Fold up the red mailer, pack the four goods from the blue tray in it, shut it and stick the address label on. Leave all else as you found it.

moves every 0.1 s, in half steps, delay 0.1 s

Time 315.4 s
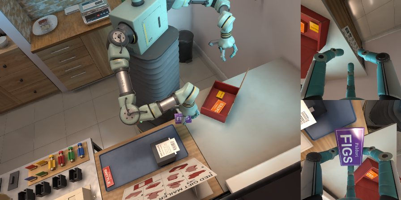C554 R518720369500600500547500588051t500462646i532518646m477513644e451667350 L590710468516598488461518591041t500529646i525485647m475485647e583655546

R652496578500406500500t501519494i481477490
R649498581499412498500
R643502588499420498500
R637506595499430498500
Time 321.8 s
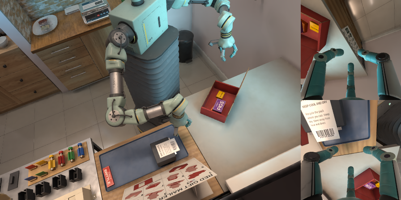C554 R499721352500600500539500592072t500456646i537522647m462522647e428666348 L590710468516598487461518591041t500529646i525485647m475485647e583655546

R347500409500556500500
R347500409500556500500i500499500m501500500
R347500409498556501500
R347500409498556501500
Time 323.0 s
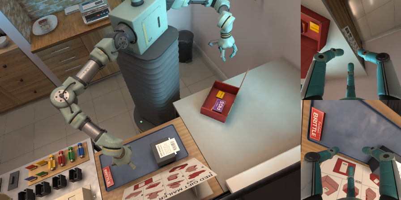C554 R428723310500600500597500526065t500459646i535520646m465520646e385631355 L590710468516598487461518591041t500529646i525485647m475485647e583655545

R357498418498552501500t500499500
R373500429498548501500m498501500
R409498452498534501500
R447498473
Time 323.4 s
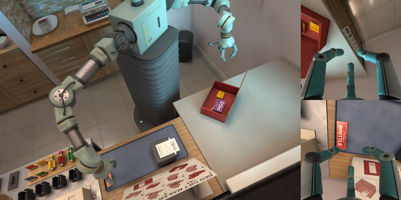C554 R406723297500600500600500498066t500459646i535521646m465521646e384631355 L590710468516598487461518591041t500529646i525485647m475485647e583655545

hold
hold
hold
hold
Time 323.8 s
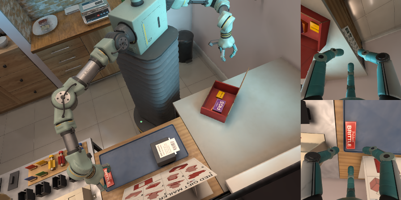C554 R399724293500600500599500489067t500459646i536521646m464521646e385633355 L590710468516598487461518591041t500529646i525485647m475485647e583655545

hold
hold
R502496504
R502496506
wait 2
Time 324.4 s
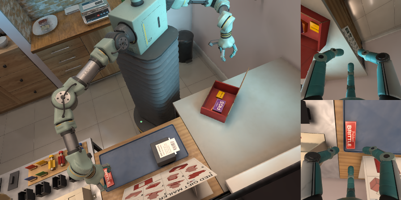C554 R400724293500600500599500489067t500459646i536521646m464521646e385633355 L590710468516598488461518591041t500529646i525485647m475485647e583655545

R500496504
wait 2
R500530504
R501564506
R500592509
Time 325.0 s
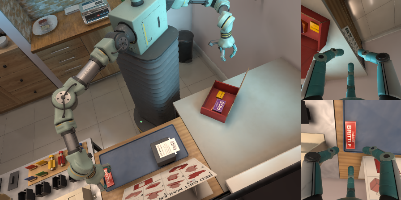C554 R400725293500600500599500489067t500459646i536521646m464521646e385633355 L590710468516598487461518591041t500529646i525485647m475485647e583655545

R500596509
R499584507
R498568505500500500500
R500550504
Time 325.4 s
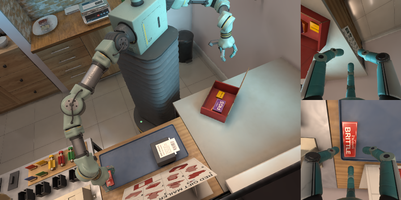C554 R400740294500600500599500489067t500459646i536521646m464521646e388644354 L590710468516598488461518591041t500529646i525485647m475485647e583655545

R500536504
R503522507
R504510509
R511502515
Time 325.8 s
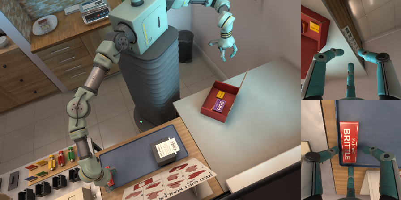C554 R400746294500600500599500489067t500459646i536521646m464521646e391651354 L590710468516598487461518591041t500529646i525485647m475485647e583655545

R514498518
R516498521
R516500521
R512502517
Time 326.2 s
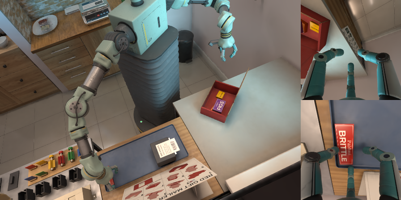C554 R402747296500600500599500489067t500458646i536521646m464521646e390650355 L590710468516598488461518591041t500529646i525485647m475485647e583655545

R507504510
R502508506
R499510503
Rt500501501
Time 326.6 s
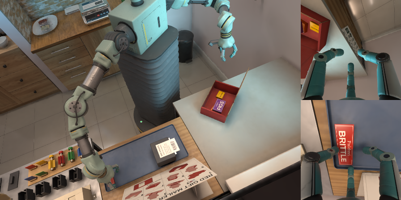C554 R403747297499600500599501489067t500458646i536521646m464521646e389649355 L590710468516598487461518591041t500529646i525485647m475485647e583655545

Rt500504501i497498500m503498500
Rt500510500i496497500m504498500
Rt500504500m504498500
Rt500505500i496498500m499500500
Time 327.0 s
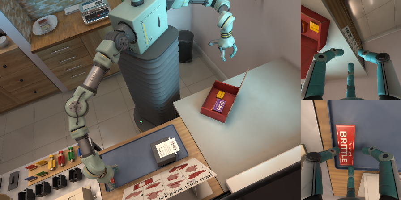C554 R402747297498600500599502489062t500461646i533519646m466520647e389650355 L590710468516598487461518591041t500529646i525485647m475485647e583655545

R506508504i496498500
hold
hold
hold
hold
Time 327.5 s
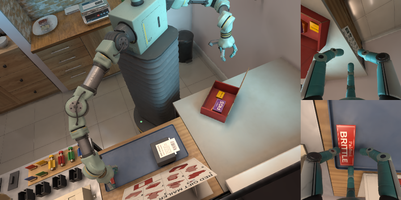C554 R402747297498600500599502489059t500461646i529517646m465520647e389650355 L590710468516598487461518591041t500529646i525485647m475485647e583655545

hold
Rt500510498i488493496m513493497
Rt500521494i476486489m526485490
Rt500522493i476486488m527485489
Rt500515496i490494496m518490494
hold
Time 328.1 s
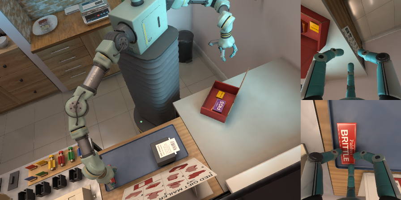C554 R403747297499600500599501489025t500474643i509505638m480513642e390650355 L590710468516598487461518591041t500529646i525485647m475485647e583655545

hold
Rt500503499i500500501m505495498
Rt500504499i498499499
Ri497498498m507494496
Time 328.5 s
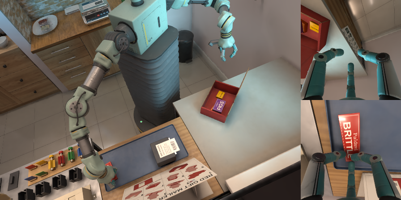C554 R403748297500600500599500489018t500478642i508504639m485511641e390650355 L590710468516598487461518590041t500529646i525485647m475485647e583655545

Rt500505498i497498498
Rt500506497i497498498m508493495
R501502506t500506498i498499499
R501494506t500500501i506504503m502496499
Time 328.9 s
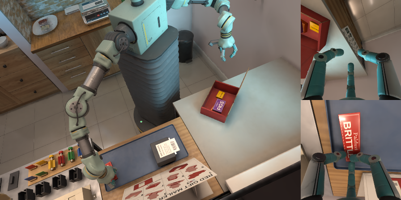C554 R403748297500600500599500489013t500480641i504502636m486510640e390650355 L590710468516598488461518591041t500529646i525485647m475485647e583655545

R500482504t500486505i521512509m486506506
R500472504t500478506i530517510m477512508
R498466505500498500500i527515507m478512506
R500468509500492500500i522512503
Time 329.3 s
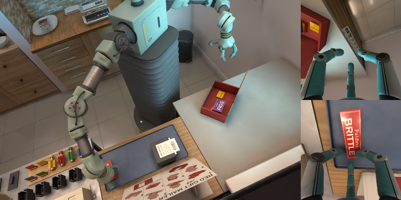C554 R403746297500600500599500489047t500465646i525514645m473515645e389648355 L590710468516598487462518591041t500529646i525485647m475485647e583655545

R498468512500488500500i508505501
R500468515500484500500i501501500
R501470517500484500500t500499500
Rt500499500
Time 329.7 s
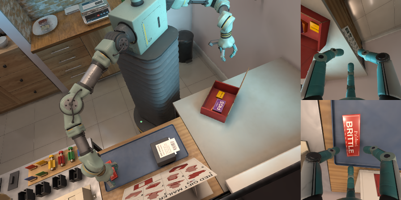C554 R403742299500600500600500495067t500460647i537521647m464520646e387643355 L590710468516598488461518591041t500529646i525485647m475485647e583655545

R502486510499492498500t500499500
R501492506
hold
R499496503500500500500
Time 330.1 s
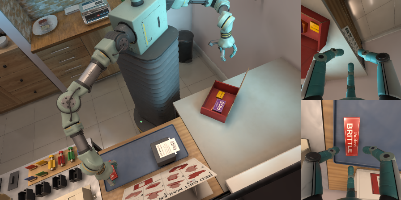C554 R403740300500600500600500500067t500459647i536521647m464520646e385640355 L590710468516598488461518591041t500529646i525485647m475485647e583655545

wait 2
R498508510
R496520517
R496532517
R497536514
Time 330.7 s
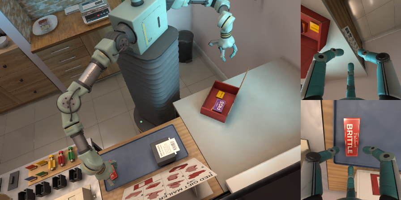C554 R403741301500600500600500500067t500459647i536521647m464520646e385640355 L590710468516598487461518591041t500529646i525485647m475485647e583655545

R500536509
R498534505
R499524503
hold
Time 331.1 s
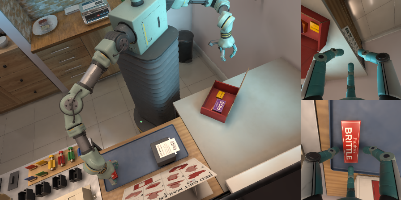C554 R403747302500600500600500500067t500459647i536521647m464520646e386644355 L590710468516598488461518591041t500529646i525485647m475485647e583655545

R499502503
hold
Rt500504500i496498500m504498500
Rt500505500
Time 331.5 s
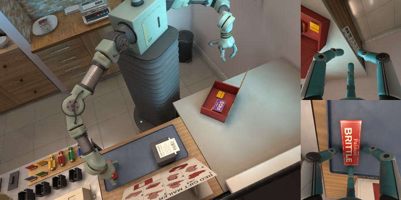C554 R403749302500600500600500500067t500459647i536521647m464520646e387646355 L590710468516598487461518591041t500529646i525485647m475485647e583655545

Rt500505500i496497500m504498500
Rt500505500i496497500m504498500
Rt500504500i496497500m504498500
Ri496498499m503498499
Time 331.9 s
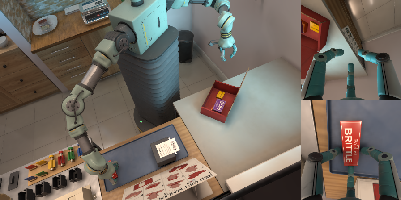C554 R403749302500600500600500500057t500465647i532518647m468518646e387646355 L590710468516598488461518591041t500529646i525485647m475485647e583655545

Rt500509497i488493496m512493496
Rt500503499i496498499m504498499
Rt500507498i491495498m509495498
Rt500517494i480489491m519489492
